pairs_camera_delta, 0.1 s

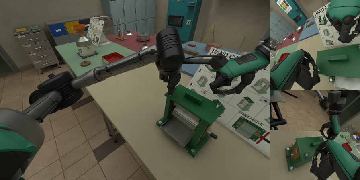R 291 13 391, 6 76 64, -98 -7 16, 5, tips 17 33 107, 19 60 109, 6 46 63, -10 43 56, -22 42 51. L 136 2 442, 5 77 63, -37 60 -71, 4, tips 18 -33 107, 18 -60 108, 6 -45 63, -10 -43 56, -22 -42 51. Base. Head 26 33. Camera 1306, -5 -77 -64

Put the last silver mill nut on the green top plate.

R: position x=-7 y=+13 z=-2 rotation rx=-0.8 ry=-6.7 rz=-5.5 grip=-5 thumb thumb_x=+4 thumb_y=+26 thumb_z=-19 index index_x=+6 index_y=-28 index_z=-23 middle middle_x=+0 middle_y=+0 middle_z=+0 ring ring_x=+0 ring_y=-1 ring_z=+1 little little_x=+0 little_y=+0 little_z=+0 | L: position x=+0 y=+0 z=+1 grip=-4 thumb thumb_x=+3 thumb_y=-27 thumb_z=-20 index index_x=+6 index_y=+26 index_z=-21 middle middle_x=+0 middle_y=-1 middle_z=-1 ring ring_x=+0 ring_y=+1 ring_z=+0 little little_x=+0 little_y=+0 little_z=+0 | base forward=+0 left=+0 turn_left=+0.0
